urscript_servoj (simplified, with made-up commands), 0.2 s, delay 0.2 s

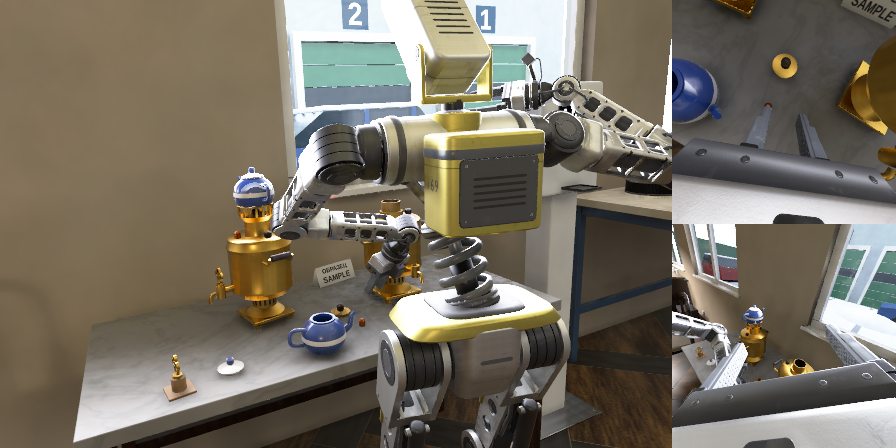R joints -28 71 67 144 -57 40 -32, 319 -192 586, 60 80 -7, 76 -54 37, 110. L joints 57 17 -101 108 -152 103 128, 371 71 114, 45 30 -84, 55 -84 0, 36. Torso joints 450. Base. Camera -772 396 565, 96 -19 -22, -21 -98 -6
right: servoj([-0.4871, 1.2377, 1.1631, 2.5052, -0.9902, 0.6978, -0.5511])
right: rq_move(0)
left: servoj([0.9933, 0.3036, -1.7558, 1.8790, -2.6562, 1.7930, 2.2364])
left: rq_move(173)
set_torso([0.450])
set_base([0.000, 0.000, 0.0000])

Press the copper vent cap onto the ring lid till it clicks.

right: servoj([-0.4890, 1.2331, 1.1596, 2.5074, -0.9912, 0.6969, -0.5563])
left: servoj([1.0106, 0.2748, -1.8939, 1.7814, -2.5840, 1.7022, 2.4540])
set_torso([0.451])
set_base([0.000, 0.000, -0.0001])
